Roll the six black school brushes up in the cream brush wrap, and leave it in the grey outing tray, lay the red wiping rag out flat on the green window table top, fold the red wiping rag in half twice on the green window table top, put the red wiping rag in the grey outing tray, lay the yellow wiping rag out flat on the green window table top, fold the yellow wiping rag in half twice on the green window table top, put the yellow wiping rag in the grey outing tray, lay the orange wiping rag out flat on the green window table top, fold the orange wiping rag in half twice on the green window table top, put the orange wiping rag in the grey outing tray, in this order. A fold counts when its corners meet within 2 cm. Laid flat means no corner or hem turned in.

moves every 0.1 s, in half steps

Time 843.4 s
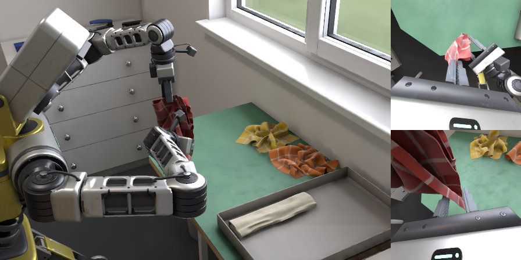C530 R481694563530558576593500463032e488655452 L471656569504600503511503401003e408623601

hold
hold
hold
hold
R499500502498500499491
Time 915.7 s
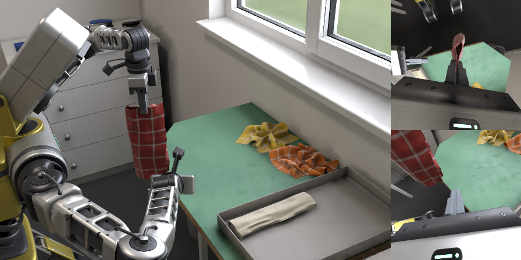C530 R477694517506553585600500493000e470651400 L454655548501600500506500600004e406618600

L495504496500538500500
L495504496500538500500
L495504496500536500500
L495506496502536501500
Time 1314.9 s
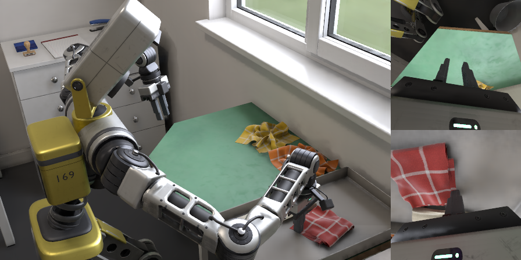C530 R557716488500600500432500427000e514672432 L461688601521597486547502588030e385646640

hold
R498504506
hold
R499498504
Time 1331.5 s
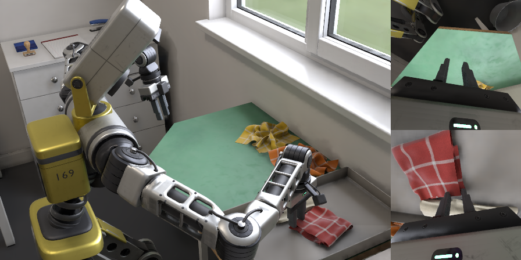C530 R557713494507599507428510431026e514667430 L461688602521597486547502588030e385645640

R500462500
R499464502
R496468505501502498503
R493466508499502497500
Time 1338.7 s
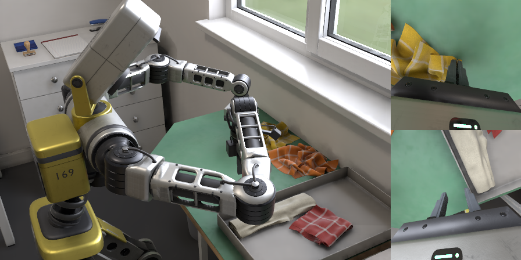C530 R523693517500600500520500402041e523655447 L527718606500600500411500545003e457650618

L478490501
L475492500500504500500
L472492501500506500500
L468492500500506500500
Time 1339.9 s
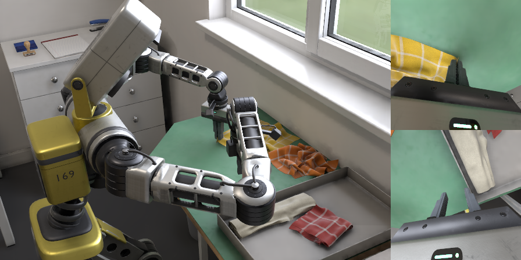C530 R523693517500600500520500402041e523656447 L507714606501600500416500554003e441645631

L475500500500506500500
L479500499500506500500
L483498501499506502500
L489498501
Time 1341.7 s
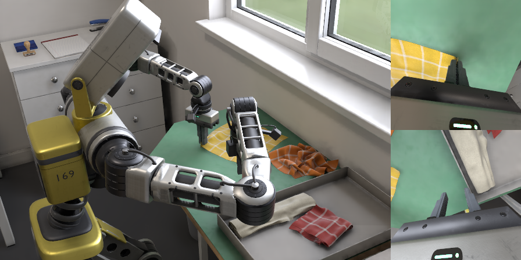C530 R523693517500600500520500402041e523656447 L493714599500600500419500559003e433645636

L470500477500502500500
L468500476
L468502476e490492505
L470502477
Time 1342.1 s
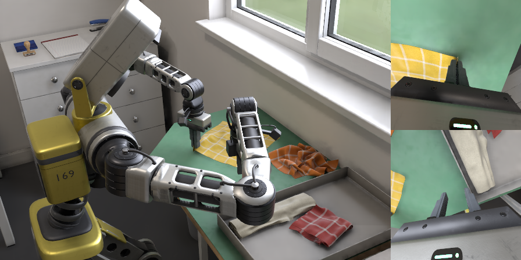C530 R523693517500600500520500402041e523656447 L486715594500600500420500560003e430645637

L470502477
L470504477
L472502478500502500500
L474500478
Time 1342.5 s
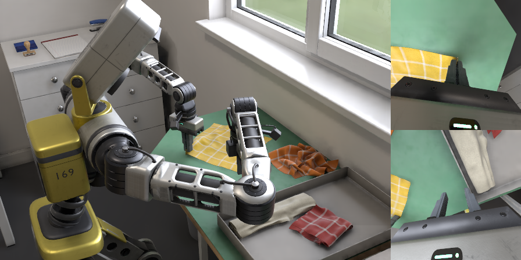C530 R523693517500600500520500402041e523655447 L480715589500600500420500560003e429645637

L475500481
L477500481
L478502484
L482502485499502502500
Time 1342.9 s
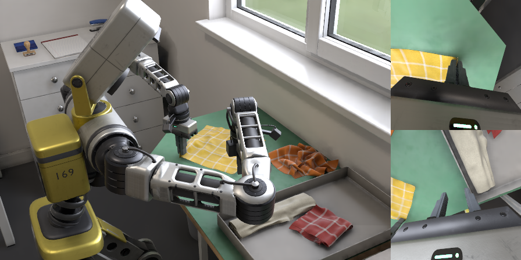C530 R523693517500600500520500402041e523655447 L475715585501600500420500560003e428645638

L483502488
L487500489
L491500495
hold
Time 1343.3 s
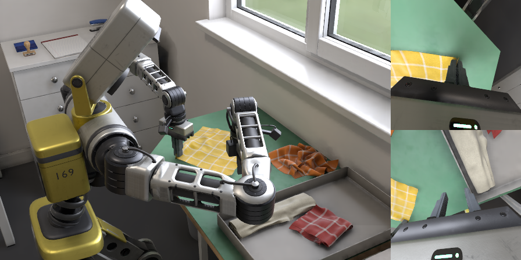C530 R523693517500600500520500402041e523655447 L472715583500600500421500561003e428645638

L500500500
hold
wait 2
L500504500501496498500
L498508499501490498500
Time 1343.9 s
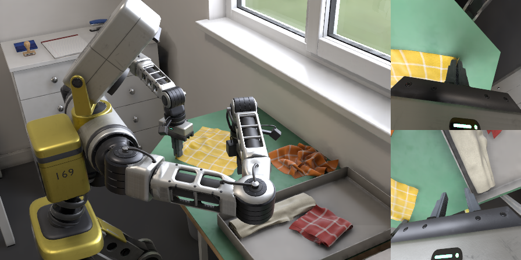C530 R523693517500600500520500402041e523655447 L472716583500600500419500559003e428645638

L499510497500488500500
L503508497500488500500
L505506498
L505506498500498500500
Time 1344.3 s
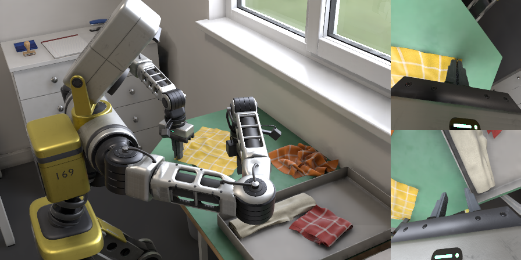C530 R523693517500600500520500402041e523655447 L473717582500600500416500554003e429646637

L503506497
L503506499
hold
hold
L494502504500500500510
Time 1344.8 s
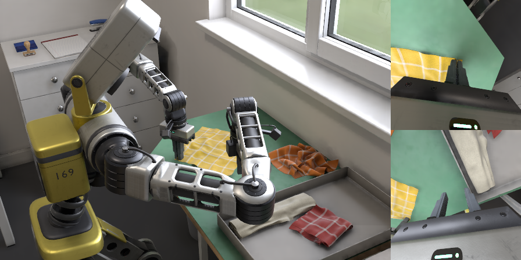C530 R523693517500600500520500402041e523655447 L473718582500600500416500554003e430647637

L489502507500500500516
L487502506
L488502504500500500507
L488502504e490494503
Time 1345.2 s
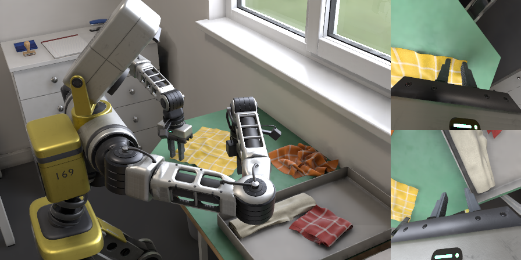C530 R523693517500600500520500402041e523655447 L471718583501600500416500554026e427647638

L488502504499500502506
L488502504
L488502504500500500506
L488502504
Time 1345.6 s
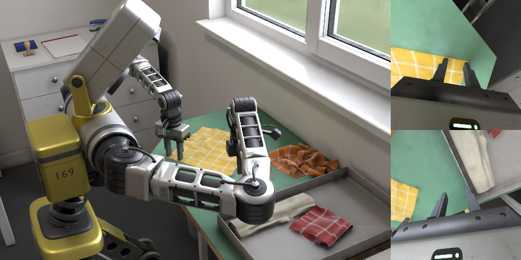C530 R523693517500600500520500402041e523655447 L469718584500600500416500554037e425646639

L489502502
hold
L496502501500500500503
L497494501
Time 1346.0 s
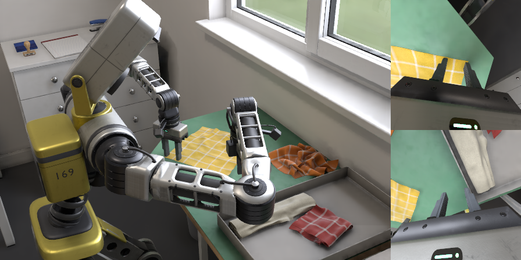C530 R523693517500600500520500402041e523655447 L467718584501600500416501554040e424646639

L499486502
L499474502
L495466502
L492462504
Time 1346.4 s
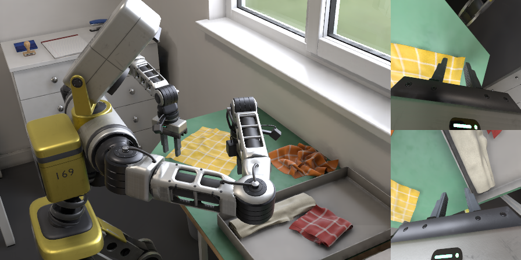C530 R523693517500600500520500402041e523655447 L467713584501600500416501554040e422644640

L489460507
L486464510
L483468511
L483478511
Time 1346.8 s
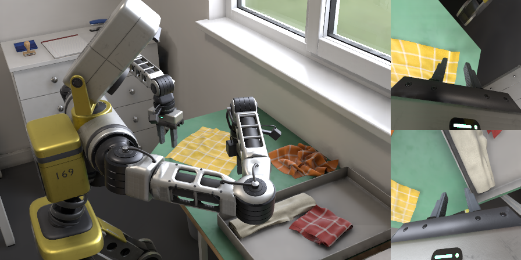C530 R523693517500600500520500402041e523655447 L464705586501600500416501554040e417641641

L486486510
L492494506
hold
hold
L500500500
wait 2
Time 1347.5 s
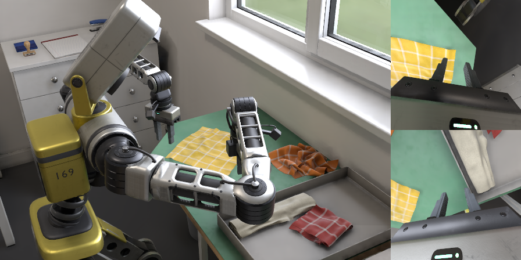C530 R523693517500600500520500402041e523655447 L462703587501600500416501554040e414641641

hold
hold
R501502511500506500500 L505500504500512500500
R499504521500512500500 L508500507500524500500
R499504529500514500500e508494526 L509500510500528500500
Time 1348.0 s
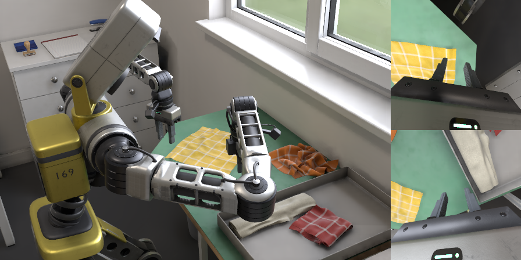C530 R523694520500600500515500401041e524655449 L463704588501600500422501563040e414641641

R499504534500514500500e509480529 L509500511500528500500
R500504538500514500500 L511500512502528501500e500494500
R499506540500514500500 L511500512502528501500
R498506544500514500500 L513502513500528500500
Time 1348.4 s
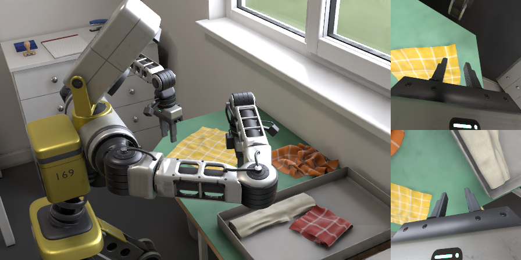C530 R523695528500600500504500400041e526653456 L465704591500600501437500578040e414640641

R498510548500514500500 L514504515500528500500
R500510551500514500500 L516502516500528500500
R499510552500514500500 L516504516500530500500
R498510554500514500500 L515504518500530500500
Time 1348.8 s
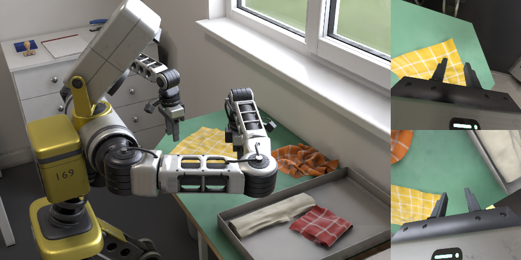C530 R522697539500600500494499400041e527654467 L469704594500600500455500589040e414641641

R500510557501514498500 L515506518500528500500
R499512559503514499500 L517506518500528500500
R499514559502514501500 L517508518500528500500
R499516559500514500500 L517508518500528500500
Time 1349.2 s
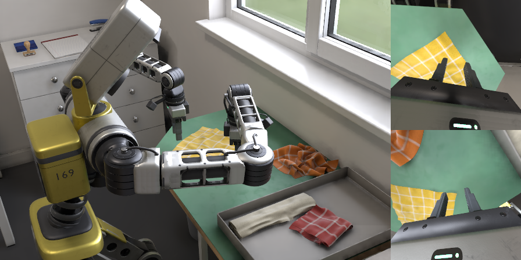C530 R522700551500600500483500401041e526654478 L472706598500600500475500597040e414642641

R499516559500514500500 L515510518500528500500
R498516556500512500500 L515510518500528500500
R498518554501512498500 L514512515500528500500e502498501
R499520552501514498500 L514512515500528500500
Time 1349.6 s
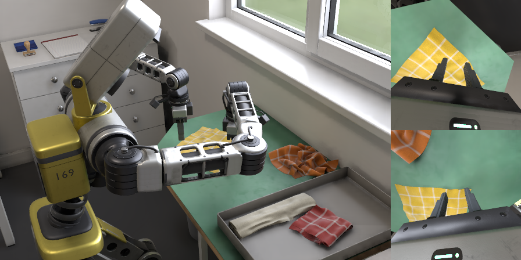C530 R522703563500600500474500403041e524655490 L475708602500600500495500600040e415643641

R497520552502514501500 L514512515501528498500
R498520548502514501500 L512512515500528500500
R500520544501514498500 L511512512500528500500
R498522542501514498500 L509512511500528500500
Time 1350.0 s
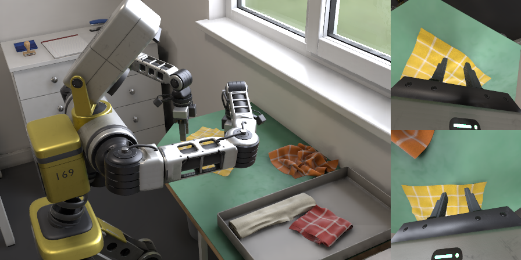C530 R521708573500600500464500407041e520657500 L478711605500600500516500599040e416644641

R498522537500514500500 L509512511500528500500
R499520534500514500500 L508512509500528500500
R499518529500514500500 L508510507502528501500
R498518525500514500500 L506508506502528501500
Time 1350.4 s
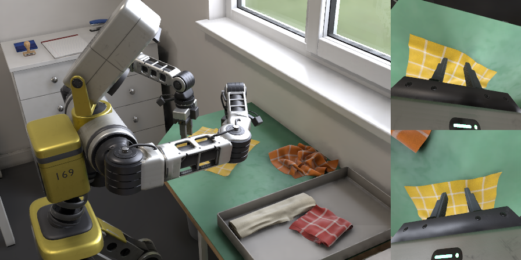C530 R521712580500600499454499411041e515658508 L479713607500600500537500593040e417645641

R498516518503512499500 L504508506500528500500
R499510510503508499500
L501500503501506498500
R502500501
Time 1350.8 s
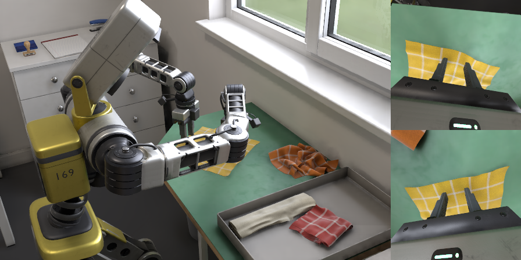C530 R521714582500600500450500413041e514659510 L480714607500600500546500589040e417646641

hold
L500502500
R502504501 L500506500
R504510501 L499510502
R506514502 L501512503
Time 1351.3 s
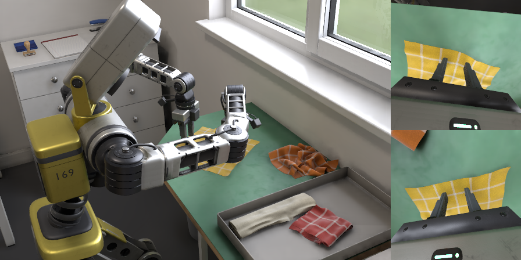C530 R521715582500600501450501413041e514660510 L480715608500600500546499589040e417646641

R506512502 L501512503
R502510501 L502510501
R500510500 L502508501
R500510500 L500508500
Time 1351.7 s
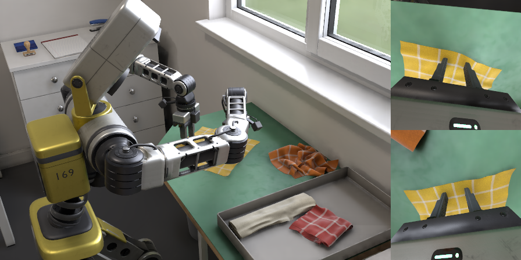C530 R522717583500600501450501413041e513661511 L480717608500600500546500589040e417647641

R500510500 L500510500e500496500
hold
R500504500500500500497
R500504500499500502496
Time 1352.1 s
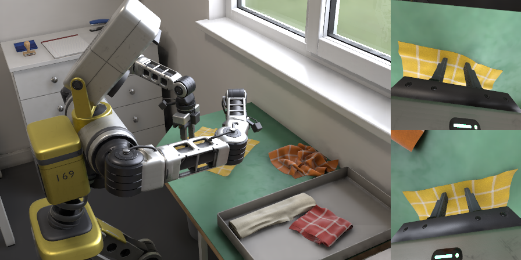C530 R522718583500600500450501413038e513662511 L480718608500600500546499589040e418647641

R500504500500500500496 L500502500500500500493
R500504500500500500500
hold
hold
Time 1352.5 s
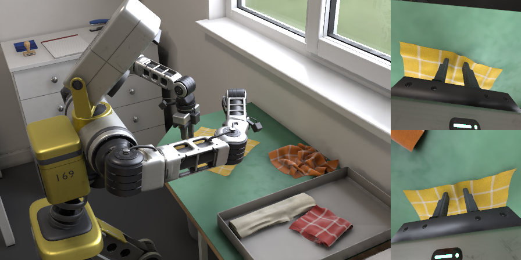C530 R522718583500600500450500413034e513662511 L480718608500600500546499589033e418647641

R500504500500500500494 L500502500500500500495
hold
R500504500500500500494 L500502500500500500494
hold
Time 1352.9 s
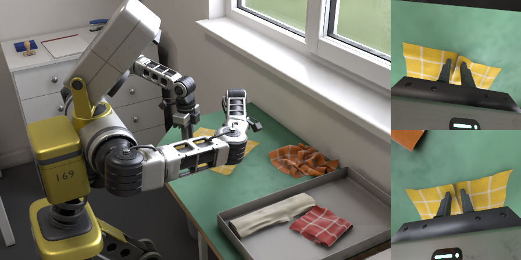C530 R522718583500600500450500413022e513662511 L480718608501600500546499589022e418647641

R500504500500500500495 L500502500500500500495
hold
R498504499500500500494 L500502500500500500494
hold
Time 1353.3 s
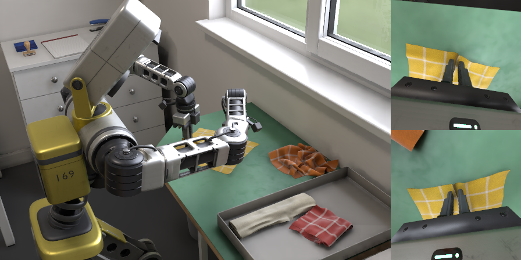C530 R522718583501600500450501413012e513662511 L480718608501600500546499589012e418647641

R500504500
R500504500499500502494 L500502500499500502494
R500504500499500502494 L500502500499500502494
hold
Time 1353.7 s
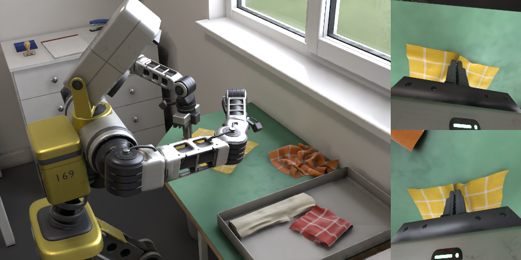C530 R522718583500600500450500413003e513662511 L480718608500600500546500589003e418647641

L500502500500500500495
hold
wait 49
R500496500 L500496500
R500490500 L500490500
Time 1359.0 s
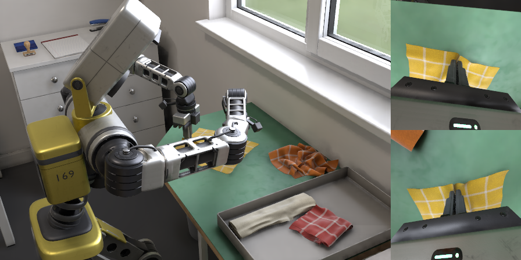C530 R522718583500600500450500413003e513662511 L480718608500600500546500589002e418647641

R500484500500502500495 L500482500501502498500
R500480500 L500478500
R500474500 L500476500500502500500
R500472500 L502474501
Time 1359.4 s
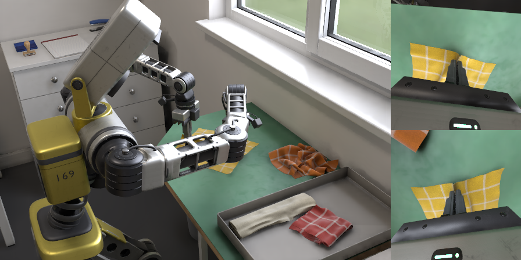C530 R522714583500600500450500414003e513660511 L480714608500600501547499588002e417645641

R500468500 L502468501500502500500
R500464500 L499464502500502500500
R500460500 L498460499500502500500
R500460500 L500458500500502500500
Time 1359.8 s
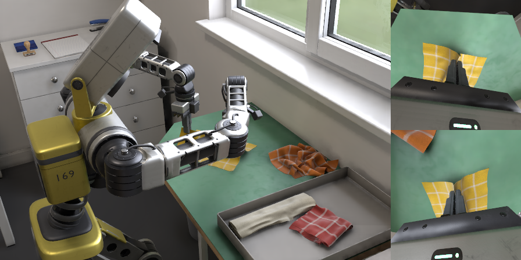C530 R522706583500600500450500414002e514656511 L480706608500600500549499587002e416643641

R500458500 L500460500
R498458499 L500460500499502502500
R500460500 L500460500499504502500
R500462500500502500500 L502462501e498482499
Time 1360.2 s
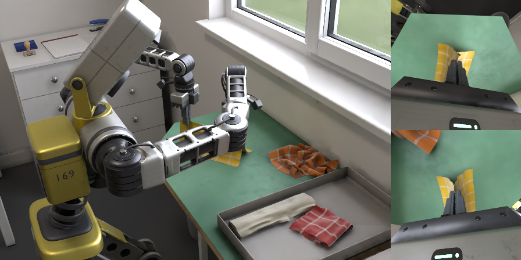C530 R522697582500600500450500414002e514651511 L480697608500600500550500586002e416640640

R500464500 L501464498e498482499
R501464498500500500500 L499466496e501484498
R501468496500498500500 L498466493e501482496
R503468497500496500500 L499466491500498500500e501482496
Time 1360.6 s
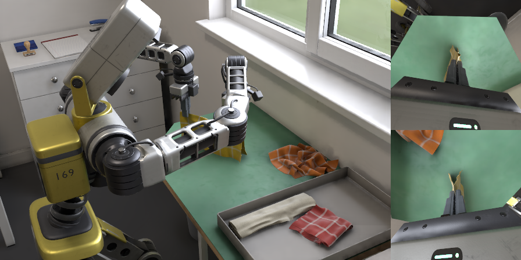C530 R522690582500600500449500414002e514647511 L480690607500600500551500586002e416636640

R504472495500496500500 L499472489500496500500e503488497
R503476492500496500500 L500478487500494500500
R503482491500494500500 L500482481500494500500
R506486489500490500500 L498486474500492500500
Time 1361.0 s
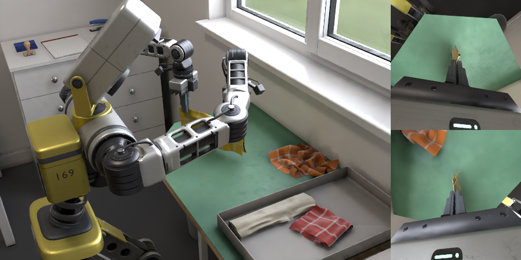C530 R523684581500600500453500412002e514644510 L480684604500600500547500588002e417634639

R510490484500488500500 L499490466500488500500
R511490480500486500500 L499490460500486500500
R512492477500484500500 L500492451500484500500
R513494475500482500500 L499494447498482499500
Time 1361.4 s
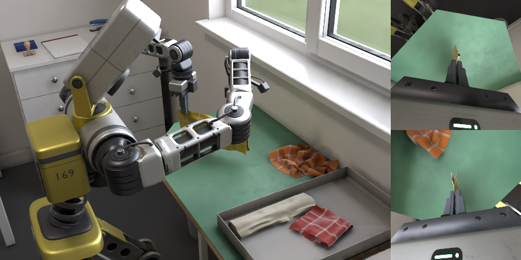C530 R525682577500600500462500408002e516643507 L480682596500600501538499592002e421631638

R513496475500480500500 L502496444498480499500
R512496472500480500500 L504496440500480500500
R512498470500480500500e515496469 L505498436500480500500
R514500467500478500500e515488467 L504500432500478500500
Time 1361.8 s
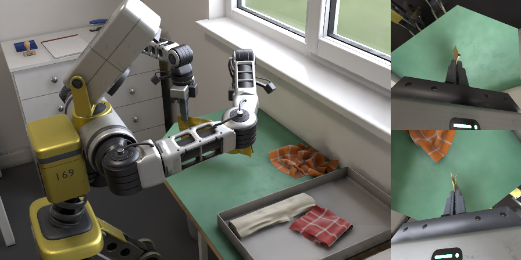C530 R527682571500600500476500403002e519643501 L480682583500600501524499597002e429628634

R515500463500476500500e515490463 L505500424498476499500e552474465
R516500459500476500500 L508500416498476499500e557474458
R517500457500474500500 L511500411498474499500e562474449
R515500456497474501500 L513500412499474502500
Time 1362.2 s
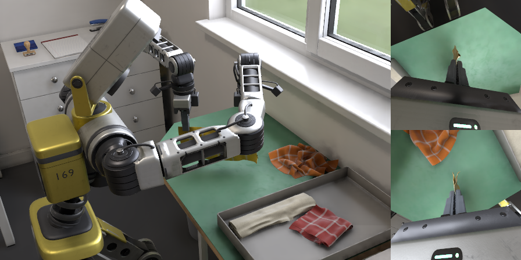C530 R531682563500600501494501400002e523642492 L482682566500600500507500600002e441623625

R513500456497474501500 L515500412500474500500
R513502456500474500500 L515500412498474499500
R512500460500476500500 L515500419498476499500
R512500464500478500500e506488464 L515500425498476499500
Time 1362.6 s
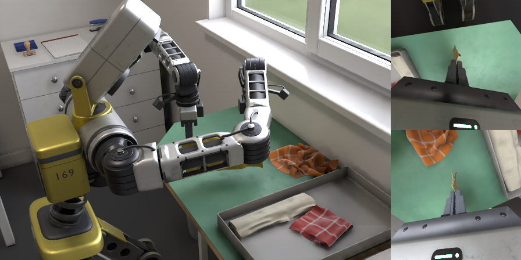C530 R534682553500600500513500401002e525643484 L485682547500600500488500599002e454619612

R511500468500478500500e504482463 L515500431500478500500
R508500469500478500500e503486467 L514500433500480500500
R508500471500480500500e503498472 L516502436500480500500
R507500473500480500500 L516502440498480499500
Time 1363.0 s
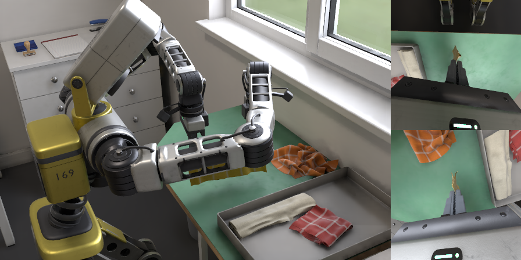C530 R536682547500600500528500404002e526641477 L489682533499600501472499596002e461617599

R505502474500480500500 L517500444498480499500
R504502476500482500500 L516502448501482498500e516492448
R505500480500486500500 L515502456501486498500e511492455
R504500482500490500500 L512502466500490500500
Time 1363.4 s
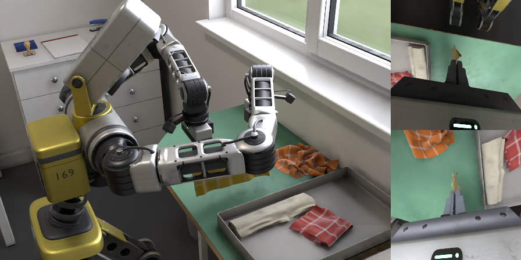C530 R537682542500600500540500408002e526642472 L492682522500600501460499592002e465616588

R505502487500492500500 L508500475498492499500
R503502491500494500500 L506502481498494499500
R503500492 L505502487500496500500
R502500494500498500500 L505502491
